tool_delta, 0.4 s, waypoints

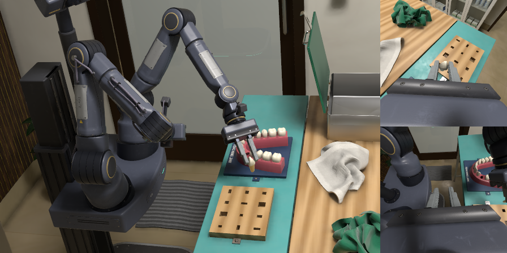R -173 977 1539, 12 64 76, 99 0 -16, 24. L 61 1064 1495, 25 64 -73, -95 0 -32, 23. Base. Camera 1195, -6 52 85, 99 12 0

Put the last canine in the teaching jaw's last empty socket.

R500500500500500500500 L406461404542499465496 B500500500
